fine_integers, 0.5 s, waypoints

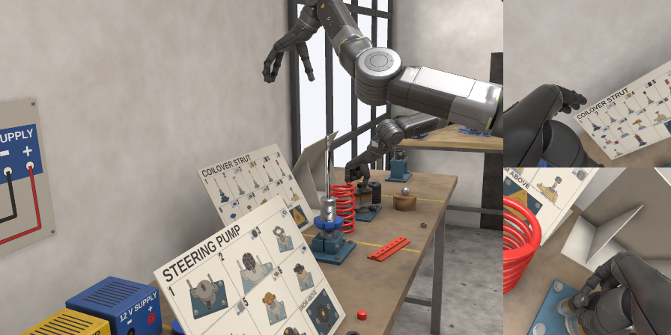R 527 -283 105, 0 0 -100, 100 -8 0, 9, tips 11 31 124, 17 63 126, 7 45 63, -10 41 56, -22 41 51. L 614 46 502, 0 0 -100, -100 0 0, 96, tips 15 12 123, 21 -106 124, 4 -106 125, -13 -107 122, -28 -104 102. Base. Camera 78 1254 567, 47 -85 -23, -88 -48 -5
52664,-28288,10454,-23021,-21325,25,861,1141,3057,12407,1671,6316,12551,664,4519,6254,-1008,4117,5618,-2193,4149,5114,61407,4637,50150,-22227,22185,42,9600,1508,1198,12309,2108,-10566,12423,400,-10620,12530,-1252,-10690,12154,-2813,-10438,10221,0,0,0

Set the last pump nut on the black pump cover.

52657,-28196,10487,-23002,-21340,21,1333,1459,2714,12408,1596,6670,12553,666,4402,6954,-1006,4012,6354,-2115,4044,5660,61411,4678,50136,-22237,22193,32,9600,1508,1198,12309,2107,-10566,12423,400,-10620,12530,-1252,-10690,12154,-2813,-10438,10221,-3,3,0
